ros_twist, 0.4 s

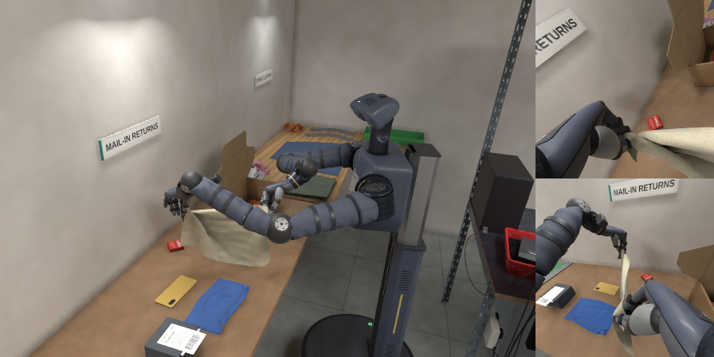R 428 153 1061, 15 64 -75, 98 -22 0, 0, tips 18 42 125, 23 52 126, 7 47 125, -13 47 122, -28 49 109. L 739 186 1054, 12 -12 -99, -67 73 -17, 0, tips 15 -38 125, 22 -50 125, 5 -47 125, -12 -47 122, -28 -88 110. Base. Camera 305 1367 1742, 10 -91 -41, -99 -12 3

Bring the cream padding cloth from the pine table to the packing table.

right_twist: {linear: {x: 0.011, y: 0.060, z: -0.035}, angular: {x: 0.09, y: -0.02, z: 0.00}}
right_gripper: {position: 0.000}
right_thumb: {thumb_x: 0.000, thumb_y: 0.000, thumb_z: 0.000}
right_index: {index_x: 0.000, index_y: 0.000, index_z: 0.000}
right_middle: {middle_x: 0.000, middle_y: 0.000, middle_z: 0.000}
right_ring: {ring_x: 0.000, ring_y: 0.000, ring_z: 0.000}
right_little: {little_x: 0.000, little_y: 0.000, little_z: 0.000}
left_twist: {linear: {x: 0.011, y: 0.039, z: -0.060}, angular: {x: -0.01, y: 0.00, z: 0.00}}
left_gripper: {position: 0.000}
left_thumb: {thumb_x: 0.000, thumb_y: 0.000, thumb_z: 0.000}
left_index: {index_x: 0.000, index_y: 0.000, index_z: 0.000}
left_middle: {middle_x: 0.000, middle_y: 0.000, middle_z: 0.000}
left_ring: {ring_x: 0.000, ring_y: 0.000, ring_z: 0.000}
left_little: {little_x: 0.000, little_y: 0.000, little_z: 0.000}
cmd_vel: {linear: {x: 0.000, y: 0.000}, angular: {z: 0.000}}
